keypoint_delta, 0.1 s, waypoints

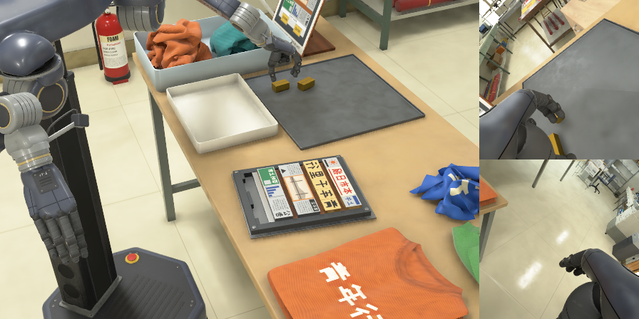R -341 797 858, 0 100 0, 52 0 -86, 96, tips 15 -12 123, 21 106 124, 4 106 125, -13 107 122, -28 104 102. L 98 965 1718, 1 100 1, -91 1 -42, 53, tips 15 -13 124, 24 -81 126, 7 -81 126, -10 -41 66, -22 -39 60. Base. Camera 1063, -2 60 80, 100 4 0

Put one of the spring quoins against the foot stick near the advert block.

R500500499500500500501500501r500500500 L494509565503500498493502498t500499500i500500500m500500500l500500500 B500500500
